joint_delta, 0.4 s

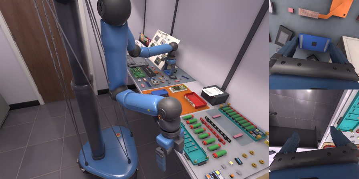R joints 63 -6 124 0 -103 0, 241 -532 88, 12 -23 -97, 89 46 0, 94. L joints 2 22 77 0 -100 5, 570 236 23, 0 0 -100, -12 99 0, 94. Torso joints 820. Base. Camera 33 -763 602, 18 79 -59, 98 -21 3

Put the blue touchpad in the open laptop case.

L500500499500501500493 B500500500
